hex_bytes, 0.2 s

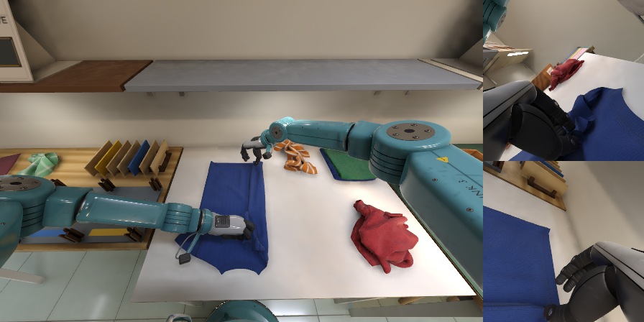R 40 488 476, 0 100 0, -78 0 63, 32, tips 15 24 124, 21 70 126, 4 70 125. L 10 533 184, 41 91 4, -91 41 -9, 6, tips 15 -35 124, 21 -55 126, 4 -57 125. Base. Head -1 46. Camera 1338, 0 72 70, 100 0 0

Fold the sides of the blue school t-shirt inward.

800800800800800800AC7800800800800800800800800800800800800800800800FFF8007D480280182C7FB800825801800800800800800
